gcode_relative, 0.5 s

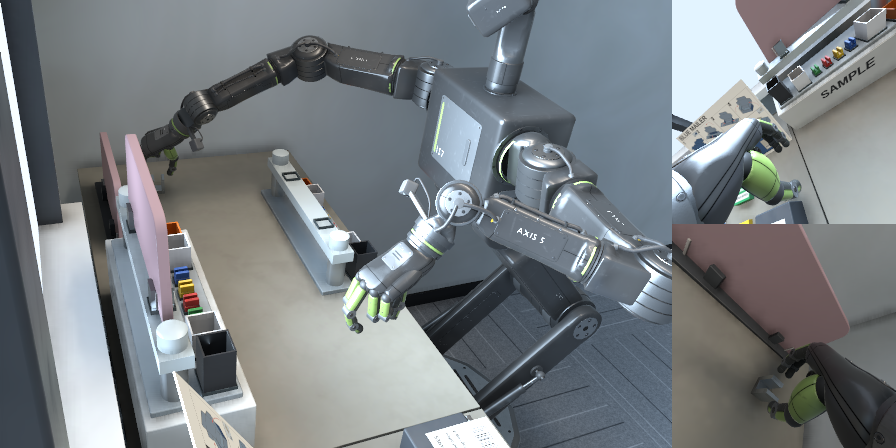R 651 -462 61, -2 -30 -96, 100 -6 0, 43, tips 15 17 125, 24 76 126, 6 76 125, -10 40 66, -21 39 60. L 412 361 224, 0 1 -100, -99 -13 0, 51, tips 15 -14 124, 24 -80 125, 6 -80 125, -10 -41 66, -21 -39 60. Base. Camera 793 1056 879, -33 -78 -53, -94 33 10

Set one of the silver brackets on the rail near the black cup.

T1 G91 G1 X0.1 Y0.0 Z-22.0 A0.0 B0.1 C-0.5 S14.1
T1 M100 (thumb) 0.0 10.9 0.1
T1 M100 (index) 0.0 -11.8 0.0
T1 M100 (middle) 0.0 -9.8 -0.7
T2 G91 G1 X0.0 Y0.0 Z0.0 A0.0 B0.0 C0.0 S51.3
